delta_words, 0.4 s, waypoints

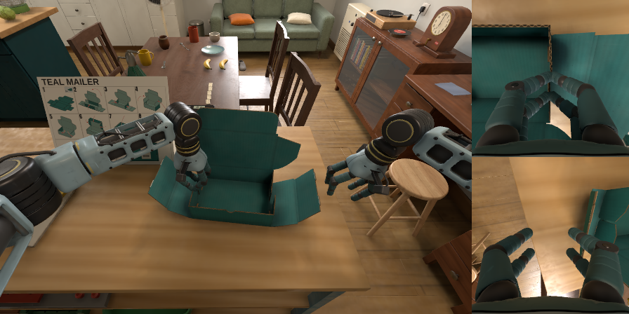R 287 485 337, -22 97 2, -97 -22 11, 52, tips 19 -33 131, 19 34 131, -19 34 131, -19 -34 131. L -122 520 383, 0 100 -6, -99 0 12, 0, tips 18 6 130, 19 -3 129, -19 -6 129, -19 4 130. Base. Head 0 47. Camera 595, 0 73 68, 100 0 0

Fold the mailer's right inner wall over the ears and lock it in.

R left 51 down 35 away 9 tipaway 1 tipleft 7 open 1t500500500i500501499m500500500r500500500 L left 2 down 14 tipnear 1 open 1t501497499i500505498m500506498r500495498 B500500500
